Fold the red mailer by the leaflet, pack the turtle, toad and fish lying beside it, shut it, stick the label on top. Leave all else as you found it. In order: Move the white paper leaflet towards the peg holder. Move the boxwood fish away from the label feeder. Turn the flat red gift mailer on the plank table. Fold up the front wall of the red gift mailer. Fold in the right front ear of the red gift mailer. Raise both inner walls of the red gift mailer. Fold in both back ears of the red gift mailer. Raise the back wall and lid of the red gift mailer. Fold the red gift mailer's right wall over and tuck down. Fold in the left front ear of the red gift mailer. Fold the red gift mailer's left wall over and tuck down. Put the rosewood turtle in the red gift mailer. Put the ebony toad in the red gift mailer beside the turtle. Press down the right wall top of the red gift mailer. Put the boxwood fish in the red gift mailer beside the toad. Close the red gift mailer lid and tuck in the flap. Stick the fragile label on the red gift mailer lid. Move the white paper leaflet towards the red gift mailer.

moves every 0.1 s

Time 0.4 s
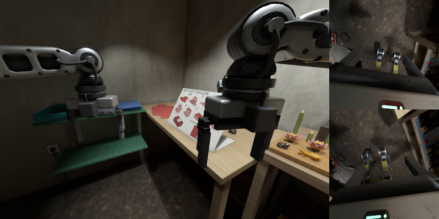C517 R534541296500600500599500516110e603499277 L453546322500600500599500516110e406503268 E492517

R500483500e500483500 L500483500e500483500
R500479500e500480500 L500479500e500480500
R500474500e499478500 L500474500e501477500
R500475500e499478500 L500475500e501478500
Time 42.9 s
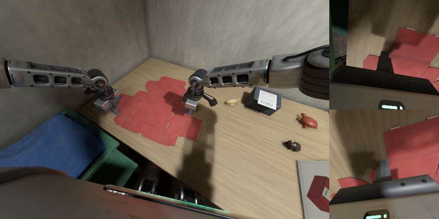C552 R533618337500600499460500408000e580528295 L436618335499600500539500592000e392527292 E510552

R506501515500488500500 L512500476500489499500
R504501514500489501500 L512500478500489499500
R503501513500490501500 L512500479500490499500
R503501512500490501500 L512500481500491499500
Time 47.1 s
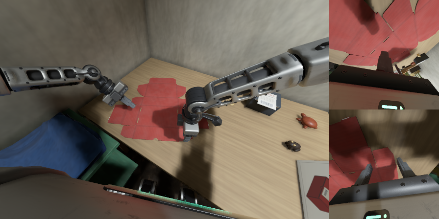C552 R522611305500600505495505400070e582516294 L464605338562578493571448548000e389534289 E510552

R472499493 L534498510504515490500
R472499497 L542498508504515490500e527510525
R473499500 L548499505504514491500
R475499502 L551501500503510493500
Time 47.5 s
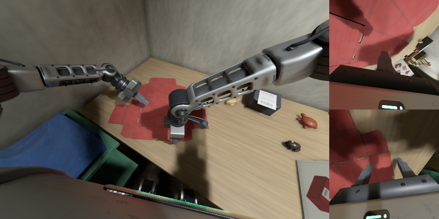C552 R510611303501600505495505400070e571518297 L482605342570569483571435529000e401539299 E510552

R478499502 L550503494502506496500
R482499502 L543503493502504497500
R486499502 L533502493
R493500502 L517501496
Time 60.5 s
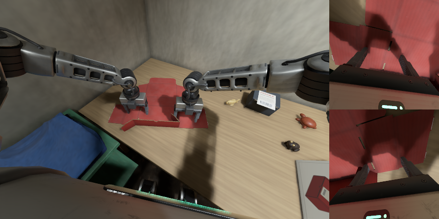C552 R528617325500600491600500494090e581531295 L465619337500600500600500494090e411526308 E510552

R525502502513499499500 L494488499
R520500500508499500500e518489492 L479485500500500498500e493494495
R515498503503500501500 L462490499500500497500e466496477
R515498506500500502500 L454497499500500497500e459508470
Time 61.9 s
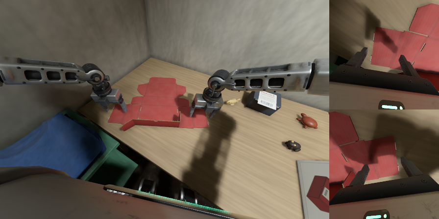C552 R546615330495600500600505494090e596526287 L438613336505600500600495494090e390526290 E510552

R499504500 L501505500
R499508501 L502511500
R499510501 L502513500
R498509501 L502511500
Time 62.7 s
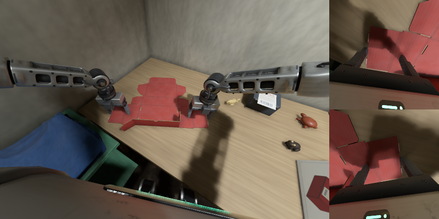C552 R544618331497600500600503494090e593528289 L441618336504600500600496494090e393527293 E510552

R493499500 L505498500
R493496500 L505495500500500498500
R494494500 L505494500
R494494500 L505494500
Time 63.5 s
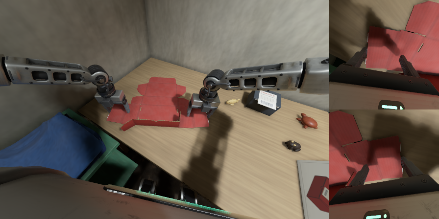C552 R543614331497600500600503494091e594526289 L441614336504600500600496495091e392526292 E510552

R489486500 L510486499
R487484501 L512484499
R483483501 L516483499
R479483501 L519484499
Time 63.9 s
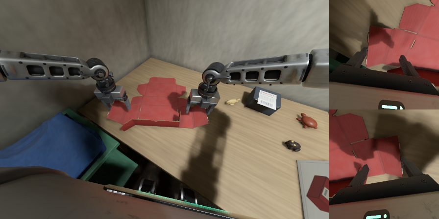C552 R540608331497600500600503494091e592523290 L444608336503600500600497495091e392524292 E510552

R476486501 L523487498
R473491501 L526490498e512493511
R471496502 L528495498
R471501502 L528500498
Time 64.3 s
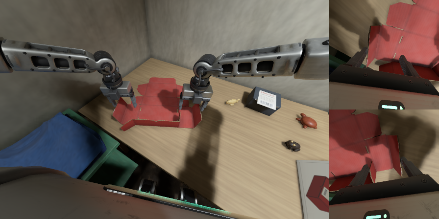C552 R530602332497600500600503494090e586520293 L454602336503600500600497495090e397521297 E510552

R473506502 L526505498
R479508501 L521507499
R498501500e502498499 L501501500
R518493500e518491492 L481492503
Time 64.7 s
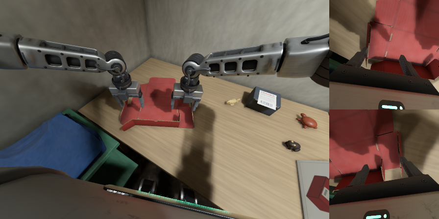C552 R523602332497600500600503494090e581521294 L461601335504600500600496495090e401521300 E510552

R530487507 L471486511
R531486517500500502500 L472486521
R521495532500500502500 L484495534500500499500
R509507543 L498506544500500499500
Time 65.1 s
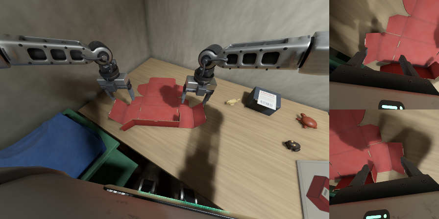C552 R535597340494600500600506494090e587520292 L450597344506600500600494495090e397521297 E510552

R502517545500500501500 L504517545499500499500
R501523539 L504524538500500499500
R501527523 L502527523
R500526509501500500500 L501526509e511510507
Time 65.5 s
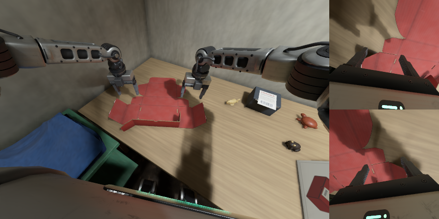C552 R535606355493600500600507494090e576530296 L451606359507600499600493495090e407526305 E510552

R499517502 L500517502
hold
hold
R500500500
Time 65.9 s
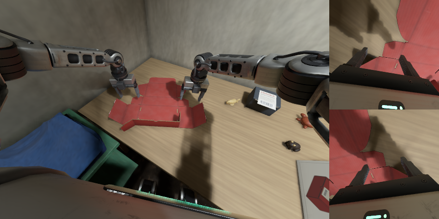C552 R535611355493600500600507494090e574533296 L451610360507600500600493495090e408528306 E510552

hold
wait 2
R495503500500500500460 L505504500500500500460
R491507500 L509507499
R488510501 L510510499
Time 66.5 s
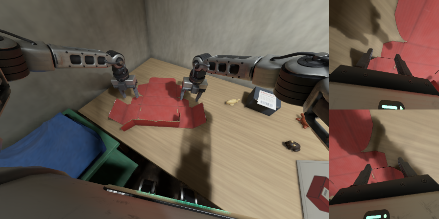C552 R533612355493600500600507494060e573534297 L453612360507600500600493495050e410528307 E510552

R490511501 L509511499
R492511500 L507511499
R496511500 L504511500
R498509500 L502509500
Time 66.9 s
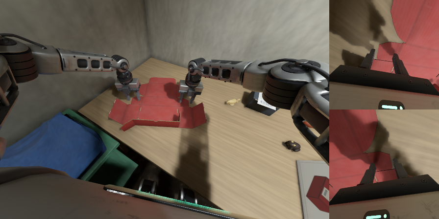C552 R530617356493600500600507494050e569538297 L456617359507600500600493495050e412531308 E510552

R499507501 L501507500
R497505501 L503504500
R493503500 L507502500
R491503500 L508501500
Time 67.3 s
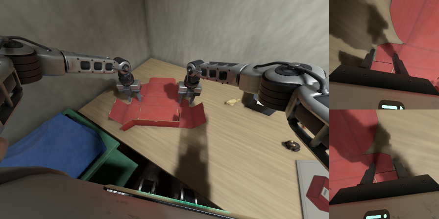C552 R529618356494600501600506494050e567539297 L457618360506600500600494495050e413532309 E510552

R491502500 L508500499
R493499500 L505498499
R494496500 L505495500
R494494500 L505493500
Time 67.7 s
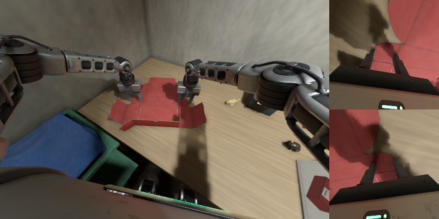C552 R528618356495600500600505494051e566538297 L458618359505600500600495495051e414531309 E510552

R494493500 L505492499
R494492500 L506492499
R493491500 L507491500
R491488500 L509488500
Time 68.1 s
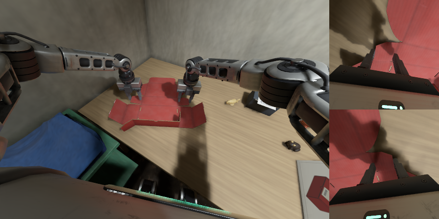C552 R528615356495600500600505494051e567537298 L458615359505600500600495495051e413530309 E510552

R489485500 L511485499
R485483500 L514483499
R481483500500500503500 L518483498500500497500
R477484500500500510500 L522484498499500490500
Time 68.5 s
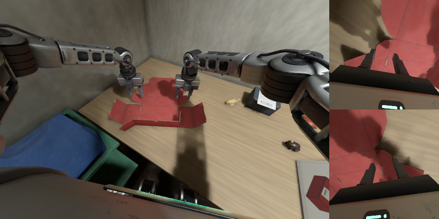C552 R524607357494600501600506494051e565533298 L462607359506600500600494495050e414527309 E510552

R474487500501499516500 L524486498498501484500
R472492501501499519500 L526491498498501481500
R472497501501500520500 L526496498498501480500e492508496
R474505501501500521500e510515497 L524504498498500480500
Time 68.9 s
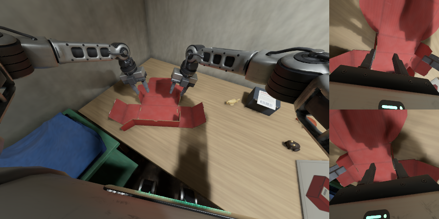C552 R514601357470595503595530495050e570533298 L473601359531595499595469495050e411528308 E510552

R477511500500499520500 L521510498498500481500
R482517500500500519500 L517515498498500481500
R484515502501500519500 L516514499499500481500
R489509501502500517500 L511510499499500483500
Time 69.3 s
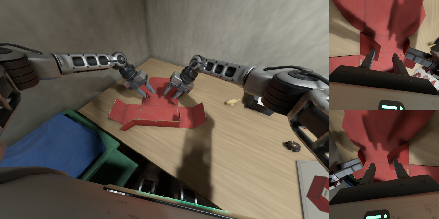C552 R505606357445583502583555495050e572543295 L481606358555583497583444495050e409537305 E510552

R492509501502500515500 L508509499499500485500
R495509501501500511500 L505509500499499489500
R496509500500501507500 L503509500500500493500
R497507500 L503508500500500497500
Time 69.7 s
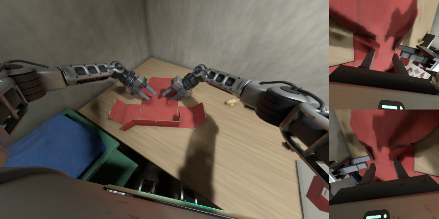C552 R503610357431573504572569496050e572551293 L483610358569572496572431496050e408544303 E510552

R498506500500500501500 L502506500
R499504500 L502503500
R499501500 L500501500
R499488500 L498495500500500503500
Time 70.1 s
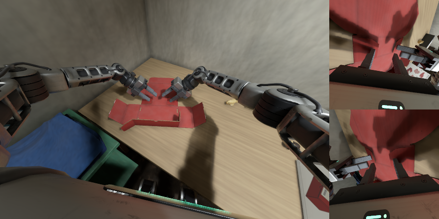C552 R503611357431572504572570496050e572552293 L484611358569572497572431496050e409545304 E510552

R499475499 L496489500500500507500
R499472498501500498500 L494488500501500509500
R499478497501500497500 L494492500501500509500
R499481497500500497500 L494494501500500510500
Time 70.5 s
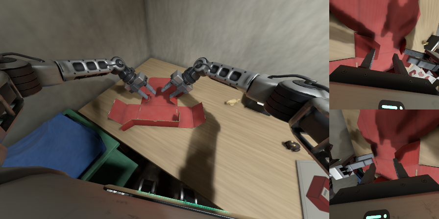C552 R502601357432574505573568496050e576546294 L481607358560580497580440496050e408539304 E510552

R500483497500500495500 L493493501500500511500
R499491493502501490500 L490491501501501514500
R497499487503502485500 L486492500501501516500
R497503485503502482500 L486497501501500515500
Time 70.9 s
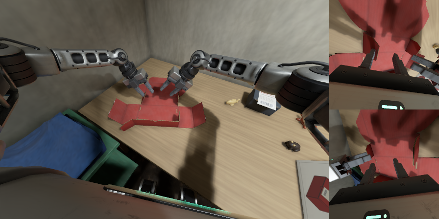C552 R502596354441581507581559497050e578537295 L478604358545589497589454495050e409532306 E510552

R497503485503502482500 L489504502501500513500
R497503486503502482500 L490509502501500514500
R498502486503502482500e481472505 L488511502501500516500
R498502486504502482500 L488510502501500517500
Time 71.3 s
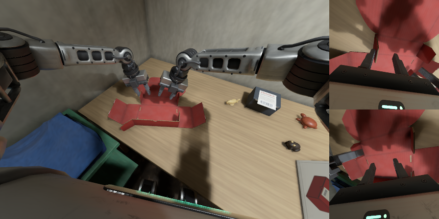C552 R500597347469594514595532496050e573525297 L472606359522598499597478495050e414528309 E510552

R498502486504502482500 L488510502501500516500
R498504485503501482500 L489508503501500513500
R498507486502501483500 L492506502501500510500
R498516490502501488500 L496503501500500506500
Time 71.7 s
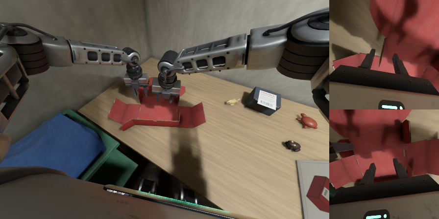C552 R500599341495598520600506495050e561518298 L467609360502600500600498495050e420527312 E510552

R499522495501501493500
R500517498
hold
hold
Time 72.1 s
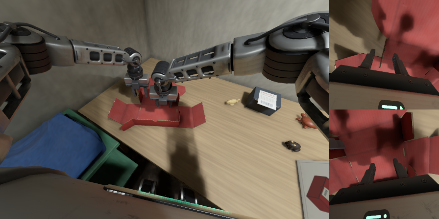C552 R500606339501598521600500495050e557520298 L467610360500600500600500495050e421527312 E510552

hold
hold
R499508500500500500530 L499500500500500500495
R499516500 L498500500
R499519500 L498500500500500500495
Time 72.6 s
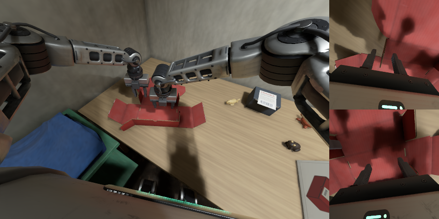C552 R499609339501598520600500495080e556523299 L467610360500600500600500495045e421527312 E510552

R499518500 L499500500500500500495e501495500
R499518500 L500500500500500500495e501496500
R500518500 L500500500500500500495
R500517500 L500500500500500500495
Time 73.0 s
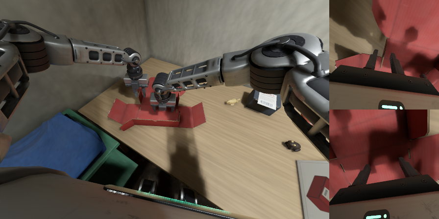C552 R499617339501598520600500495080e554528299 L466610360500600500600500495035e421526312 E510552

R499515500 L500499500501500500495
R499514500 L500499500504500500495
L499500500508500500495
L499499498513500499495
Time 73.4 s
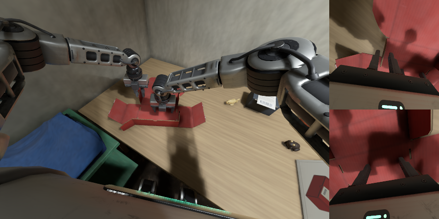C552 R499618340501598521600500495080e554529299 L466609360500600506600501495025e418525312 E510552

L498497496516500499495
L499497494518500499495
L500499494517500499495
L500500493512500499495
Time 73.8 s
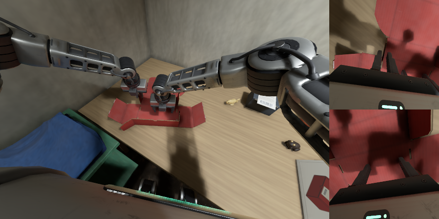C552 R499617340501598521600500495080e554529299 L466607357501595532600501495015e411521308 E510552

L499501493506500499495
L499502491502500499500e491506495
L499503489501500500497e490509495
Re498511500 L498505488
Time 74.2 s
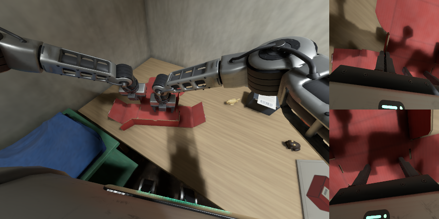C552 R499617340501598521600500495080e554528299 L466607353502593538600500494003e407523305 E510552

L498506487499500500497
L498507487
L499507488
L499509489
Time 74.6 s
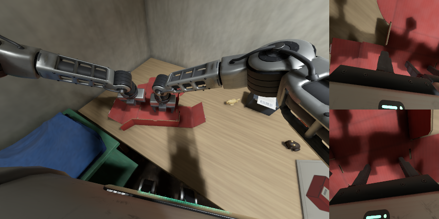C552 R499618340501598521600500495080e554530299 L466610346502593538600500495000e405525304 E510552

L499511490
L499513491
L499515492
L499516494
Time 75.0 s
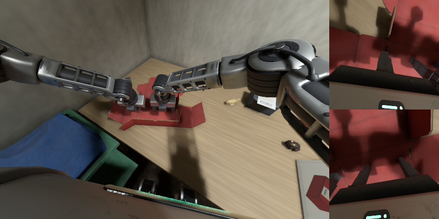C552 R499618340501598521600500495080e554530299 L465615341502593537600500495000e404528304 E510552

R499512500 L499515495
R499504500 L499510498
R499495500e504499500 L499508498
R499493500
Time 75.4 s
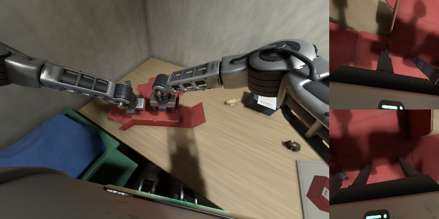C552 R499617339501598520600500495080e555529299 L465617340502592538600500495000e404529303 E510552

R500495501
hold
hold
hold
hold
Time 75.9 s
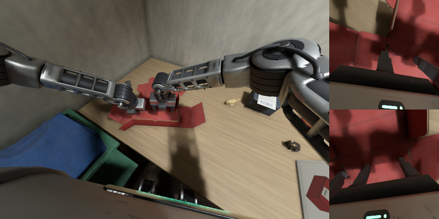C552 R499616339501598521600500495080e555529299 L465617340502592538600500495000e404529303 E510552

R500486500500500500460
R500470500500500500460
R500459501500500500460
R503455501500500500460
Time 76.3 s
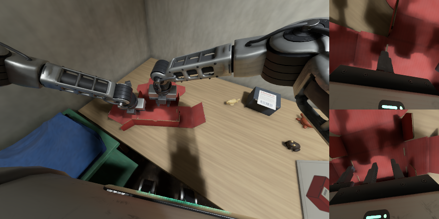C552 R499602339501598521600500495023e558522299 L465617340502592538600500495000e404529303 E510552

R515463499499502503462
R530476497497503507500
R542490496497504511500
R546499496497505512500
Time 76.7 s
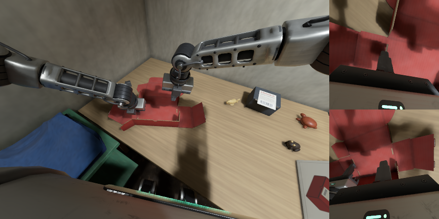C552 R513592338490598519599512490000e575515296 L465617340502592538600500495000e404529303 E510552

R548504495496505512500
R549504496496505512500
R549504496496505512500
R548505495497505512500e545511469
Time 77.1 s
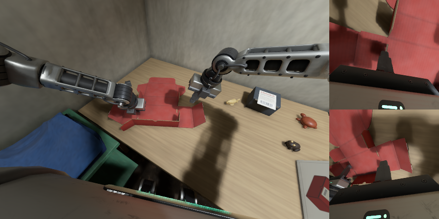C552 R534594336473595514594529481000e599520285 L465617340502592538600500495000e404529303 E510552

R548506496497505512500
R547510496497505511500
R542519497498505511500
R535528498500504510500
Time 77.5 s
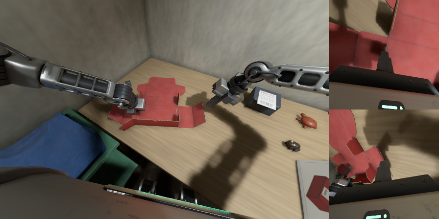C552 R554600334458590514586544473000e615527272 L465617340502592538600500495000e404529303 E510552

R525530499501503508500
R516526499501502505500
R508515500
hold
